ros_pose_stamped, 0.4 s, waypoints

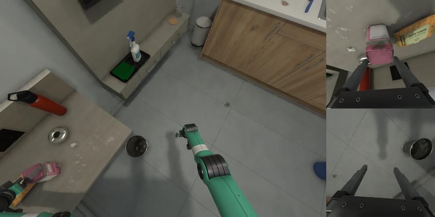R 373 -140 712, 0 0 -100, 0 100 0, 80. L 150 663 903, 44 37 -82, -59 81 5, 77. Base. Camera 256 1 1560, 36 1 -93, 2 -100 0
right_pose: {position: {x: 0.3726, y: -0.1400, z: 0.7122}, orientation: {x: 0.000, y: 1.000, z: 0.000, w: 0.000}}
right_gripper: {position: 0.0800}
left_pose: {position: {x: 0.1498, y: 0.6628, z: 0.9032}, orientation: {x: -0.288, y: 0.909, z: 0.117, w: 0.279}}
left_gripper: {position: 0.0769}
base: {forward: 0.0000, left: 0.0000, turn_left: 0.000}

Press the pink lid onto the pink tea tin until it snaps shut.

right_pose: {position: {x: 0.3728, y: -0.1396, z: 0.7121}, orientation: {x: 0.000, y: 1.000, z: 0.000, w: 0.000}}
left_pose: {position: {x: 0.1500, y: 0.6639, z: 0.8949}, orientation: {x: -0.297, y: 0.914, z: 0.087, w: 0.262}}
left_gripper: {position: 0.0639}
base: {forward: -0.0001, left: 0.0000, turn_left: 0.000}
